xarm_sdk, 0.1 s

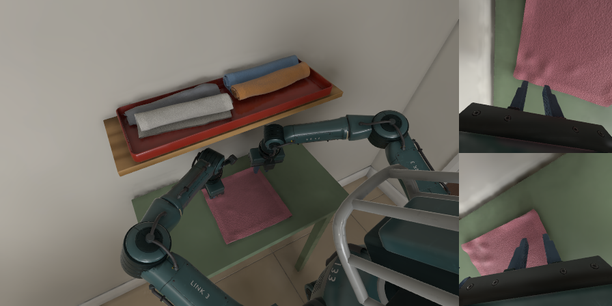R 550 -48 66, 21 1 -98, -24 -97 -6, 30. L 549 156 63, 21 0 -98, -98 1 -21, 30. Base. Camera 53 316 836, 60 -29 -75, -44 -90 -1
right.set_servo_cartesian([550.3, -47.7, 66.1, -176.8, -11.5, -14.3])
right.set_gripper_position(232)
left.set_servo_cartesian([549.1, 156.0, 63.4, -168.0, 0.2, -90.7])
left.set_gripper_position(235)
base.move(0.0, 0.0, 0.0)

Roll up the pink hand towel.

right.set_servo_cartesian([539.2, -46.3, 68.1, -178.5, -11.0, -6.4])
left.set_servo_cartesian([539.3, 155.5, 65.4, -169.1, 0.5, -90.7])
